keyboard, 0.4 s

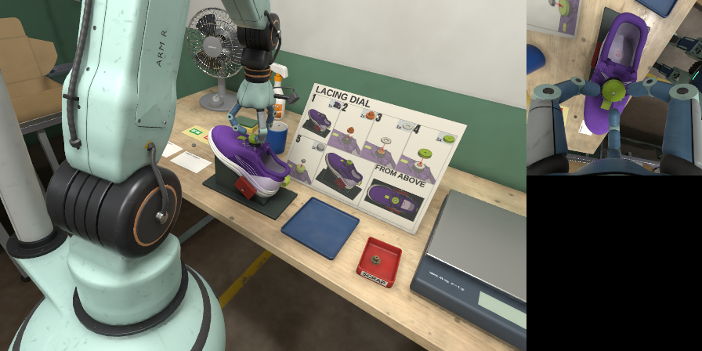R -1 381 694, 0 100 0, -69 0 -73, 43, tips 0 -30 133, 26 15 132, -26 15 132. Base. Camera 572, 3 59 81, 100 -6 0

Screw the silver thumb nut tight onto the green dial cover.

> a45 r27 w51 q8
